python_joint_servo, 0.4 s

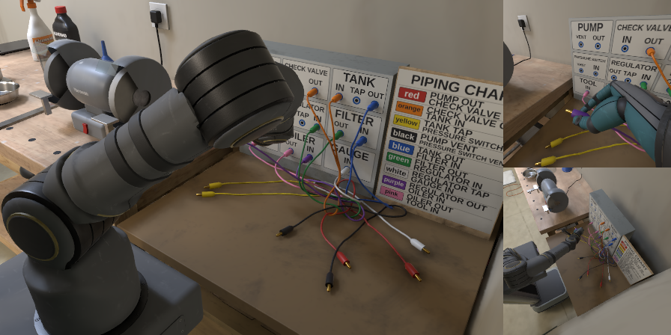R joints 72 50 71 119 25 13 -37, 502 79 152, -3 70 -72, 99 10 6, 3, tips 16 28 104, 13 49 106, 5 38 53. Torso joints 544. Base. Camera -118 -407 550, 69 51 -51, 59 -81 -1
arm.servo_j([1.251, 0.876, 1.232, 2.079, 0.442, 0.230, -0.648])
arm.gripper.move(0.003)
arm.move_thumb(0.016, 0.028, 0.104)
arm.move_index(0.013, 0.049, 0.106)
arm.move_middle(0.005, 0.038, 0.053)
torso.move(0.544)
base.move(0.000, 0.000, 0.000)

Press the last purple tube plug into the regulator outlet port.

arm.servo_j([1.177, 0.532, 1.346, 2.223, 0.835, -0.324, -0.296])
arm.gripper.move(0.000)
arm.move_thumb(0.017, 0.047, 0.097)
arm.move_index(0.017, 0.029, 0.097)
